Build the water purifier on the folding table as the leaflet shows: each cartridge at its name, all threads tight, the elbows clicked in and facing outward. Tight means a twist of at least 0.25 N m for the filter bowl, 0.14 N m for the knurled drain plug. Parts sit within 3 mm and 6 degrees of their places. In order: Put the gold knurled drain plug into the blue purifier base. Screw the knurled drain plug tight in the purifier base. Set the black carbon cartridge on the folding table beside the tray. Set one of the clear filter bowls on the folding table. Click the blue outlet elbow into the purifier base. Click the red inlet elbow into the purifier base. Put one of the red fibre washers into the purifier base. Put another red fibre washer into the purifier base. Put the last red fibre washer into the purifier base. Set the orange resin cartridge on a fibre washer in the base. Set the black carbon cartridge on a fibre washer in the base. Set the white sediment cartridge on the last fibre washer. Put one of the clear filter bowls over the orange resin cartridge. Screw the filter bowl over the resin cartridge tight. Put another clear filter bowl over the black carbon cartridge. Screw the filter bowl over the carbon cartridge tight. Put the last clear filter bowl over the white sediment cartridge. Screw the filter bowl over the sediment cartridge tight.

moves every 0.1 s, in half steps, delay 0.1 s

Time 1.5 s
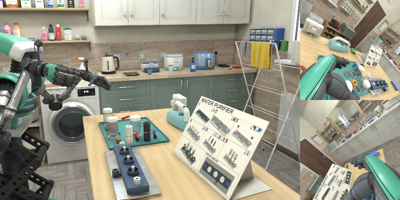C514 R429541526596521521521501402096t515488623i521606624m504606625r487607622l472604602e345603508 L422579667517528405402492480096t515512623i521394624m504394625r487393622l472396602e329621729

hold
R497494499e507502505 L500494500
R497480499e520500517 L497480499e496478502
R496464497e528492528 L497462499e493460504
R495452498e530480531 L496450500501500497500e492446502
R496444500501500497500e532470531 L497444499e496442502
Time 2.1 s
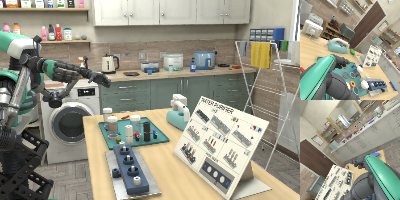C514 R428535526596521521522501402096t515488623i521606624m504606625r487607622l472604602e349602511 L422574667517528405402492481096t515512623i521394624m504394625r487393622l472396602e329617729

R498446501e528466528 L498448501e498444501
R502456499500500500500e523470526 L501456502e496450500
R502460499e519472526 L503462501e495454498
R502462499e516472526 L502462499e494454497
R500460500e516470530 L500460500e494454497
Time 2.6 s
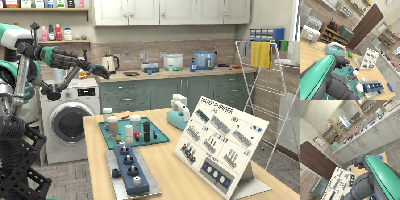C514 R428522526596520522522501402096t515488623i521606624m504606625r487607622l472604602e356594518 L422561667517528405402493481096t515512623i521394624m504394625r487393622l472396602e328603730

R500460500e521470534 L500458500e495452498
R502462499e520472537 L500460500e495454498
R503466501e521476543 L501466502499500503500e494456497
R503474501e516484552 L503476501e488460495
R503488501501502502500e520496551 Le490476498
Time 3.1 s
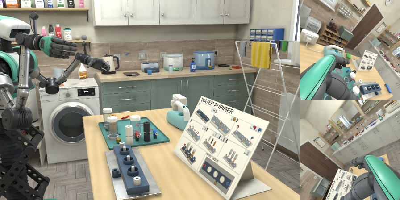C514 R428513526596520522522501402096t515488623i521606624m504606625r487607622l472604602e361586527 L422551667516528405402492481096t515512623i521394624m504394625r487393622l472396602e327591729

Re515502533 L500500500
R503504501
hold
hold
hold
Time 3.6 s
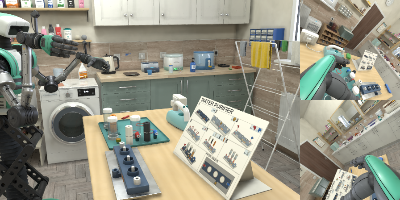C514 R429512526596521521521502402096t515488623i521606624m504606625r487607622l472604602e364586535 L422551667516528405402492481096t515512623i521394624m504394625r487393622l472396602e325588729

B499497505
B497492515
B494485527
B492478538
B490472548
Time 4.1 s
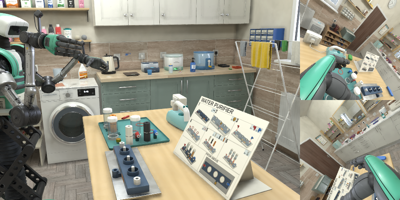C514 R433512529594521526526502404096t515488623i521606624m504606625r487607622l472604602e367586534 L419551670522527406403492475096t515512623i521394624m504394625r487393622l472396602e321588726

B489467557
B488462566
B487458573
B486455577
B486453580
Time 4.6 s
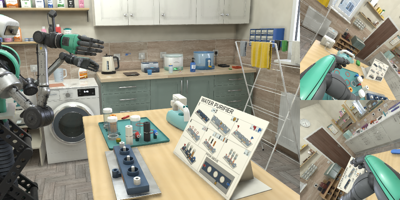C514 R447512539587521545545502411096t515488623i521606624m504606625r487607622l472604602e382586530 L405551674540528413410492456096t515512623i521394624m504394625r487393622l472396602e296588708

B486453582
B486453581
B486454578
B486457575
B487461569
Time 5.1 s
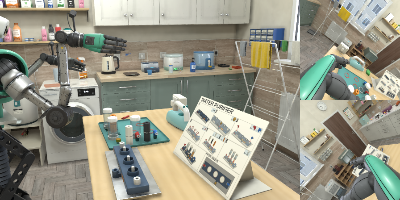C514 R466512560569521570571502429096t515488623i521606624m504606625r487607622l472604602e405586531 L384551675565528430429492431096t515512623i521394624m504394625r487393622l472396602e271588677

B488465561
B490470552
B492476542
B494482531
B496489519
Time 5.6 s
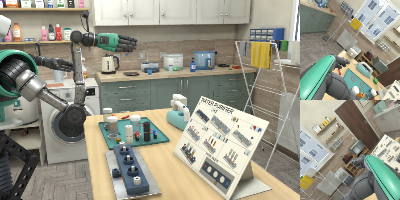C514 R474512575554521582583502444096t515488623i521606624m504606625r487607622l472604602e420586536 L371551672578528444443492418096t515512623i521394624m504394625r487393622l472396602e259588651

R497498504499500498500
hold
hold
hold
R501500497
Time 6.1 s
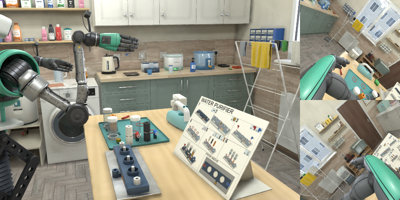C514 R474512578552521583584501446096t515488623i521606624m504606625r487607622l472604602e422586537 L369551672579528445445492417096t515512623i521394624m504394625r487393622l472396602e257588646

hold
hold
hold
hold
hold
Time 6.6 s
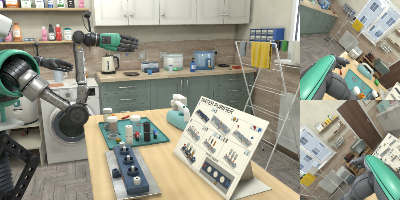C514 R474512577552521583584501446096t515488623i521606624m504606625r487607622l472604602e422586537 L369551672579528445445492417096t515512623i521394624m504394625r487393622l472396602e257588647

Ri501500500r500489501l500498501
Ri502500500m501500500r500458494l502476507
Ri502500500m502500500r502437467l506446496
Rm502500500r503451448l507440468
Rl505464455
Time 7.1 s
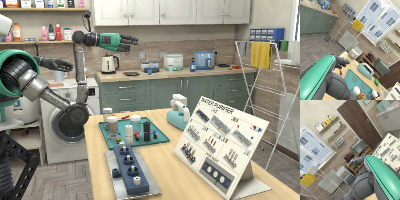C514 R474512577552521583584501446096t515488623i523605624m505606625r489548601l476560605e422586537 L369551672579528445445492417096t515512623i521394624m504394625r487393622l472396602e257588647

Rl501490466
Rl500501485
Ri500498501r500501495
R501504502498500501500t500506501i500491501m500494500l500501497
R500514504497502504500t500511501i500486501m500488500
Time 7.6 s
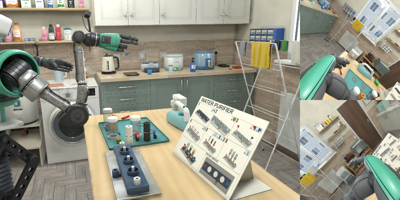C514 R474512577552521583584501446096t515488623i523605624m506606625r490539569l479539561e422586537 L369551672579528445445492417096t515512623i521394624m504394625r487393622l472396602e257588647

R503532510495504507500t500512501i501488500m500488500
R507550517492504511500t500513500i501490500m500488500
R508568523487506514500t500512500i500489500m500488500
R507584526483508518500t500513500i500489500m500488500
R504592525481510519500t500512500i500489500m500488500e478524480
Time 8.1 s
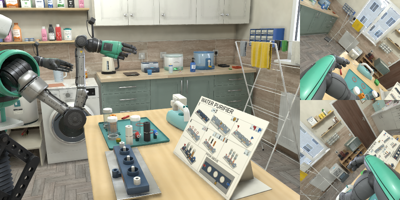C514 R475525581553532578582504443061t515508624i524583626m506586625r490540566l478539559e419590536 L369551672579528445445492417096t515512623i521394624m504394625r487393622l472396602e257588647

R500596525481510519500t500511500i500495500m500489500e477524478
R495598521481510519500t500503500i500495500m500495500e475522479
R491598518481508519500t500502500m500496500e475522482
R487596514479508520500t500502499i500497499m500498499e475520482
R483598511478510518500t501515497i499492498m500492498r500500498l501500498e475520484
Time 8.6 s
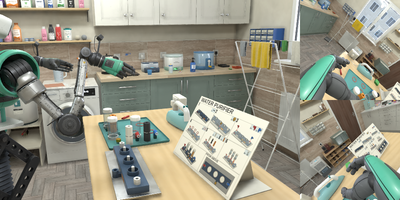C514 R474551586552553567576507435040t515519624i524573626m506574625r490540566l478539559e412596531 L369551672579528445445492417096t515512623i521394624m504394625r487393622l472396602e257588647

R477596508478510518500t500501500i500499500m500499500r499500500l501500500e473518483
R472598506478510518500t500508499i500496500m500496499r500500499l500500499e473518483
R469592501479510516500t499494501i500504501m500504501r500500501l500500501e474516480
R464594496479508516500e473518478
R461592491479508516500e470516477
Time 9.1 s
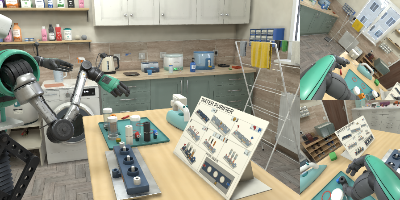C514 R467577587548572550568505427031t515525624i523571625m506571625r490540566l479539559e405601526 L369551672579528445445492417096t515512623i521394624m504394625r487393622l472396602e257588646

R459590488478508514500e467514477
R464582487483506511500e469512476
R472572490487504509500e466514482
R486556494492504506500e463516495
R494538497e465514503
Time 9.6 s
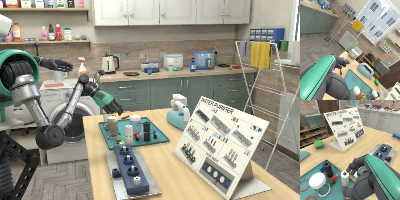C514 R458599583542583535564500423037t515521624i523573625m506573625r490540566l479539559e396605520 L369551672579528445445492417096t515512623i521394624m504394625r487393622l472396602e257588647

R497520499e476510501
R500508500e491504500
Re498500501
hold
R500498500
